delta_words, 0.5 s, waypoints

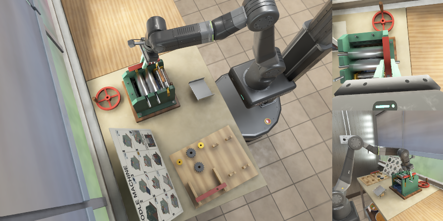R -135 946 545, -34 93 -14, -36 1 93, 18. Base. Camera 1144, -3 95 31, 100 3 0

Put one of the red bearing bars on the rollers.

R down 11 away 1 close 18
